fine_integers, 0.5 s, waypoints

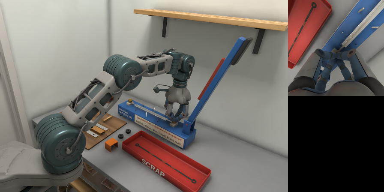R 650 -248 107, 0 0 -100, 99 -16 0, 5, tips 0 -12 155, 12 0 155, 0 12 155, -12 0 155. Base. Camera -69 -572 587, 74 51 -44, 60 -80 6
65050,-24773,10693,23876,20353,3,463,0,-1160,15535,1189,0,15519,0,1203,15512,-1166,0,15545,0,0,0

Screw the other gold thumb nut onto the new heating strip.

65051,-24769,10495,30849,5696,-24,0,0,-59,14924,-617,0,14417,0,-597,14405,629,0,14432,1,1,-2
